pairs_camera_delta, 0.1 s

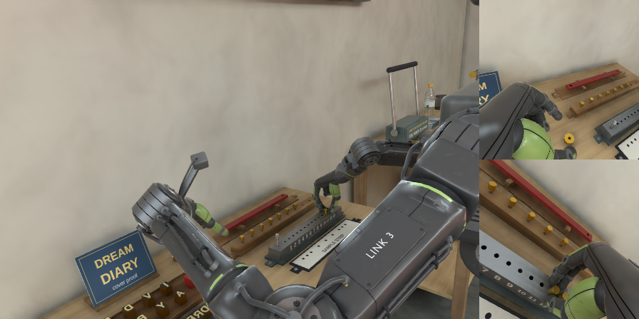R 265 149 1107, 5 95 32, -74 -18 65, 12, tips 15 33 124, 24 59 125, 7 62 125, -10 42 56, -22 42 51. L -50 142 771, 65 51 56, 55 20 -81, 24, tips 15 -19 124, 15 -75 125, 6 -43 75, -10 -40 66, -21 -39 60. Base. Camera 538, -8 -95 -29

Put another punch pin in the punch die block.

R: position x=+0 y=+0 z=+0 grip=+10 thumb thumb_x=+0 thumb_y=-4 thumb_z=+0 index index_x=+0 index_y=+7 index_z=+0 middle middle_x=+0 middle_y=+5 middle_z=+0 ring ring_x=+0 ring_y=-2 ring_z=+6 little little_x=+1 little_y=-2 little_z=+5 | L: grip=+1 thumb thumb_x=+0 thumb_y=+1 thumb_z=+0 index index_x=+0 index_y=+0 index_z=+0 middle middle_x=+0 middle_y=+0 middle_z=+0 ring ring_x=-1 ring_y=+0 ring_z=+0 little little_x=+0 little_y=+0 little_z=+0
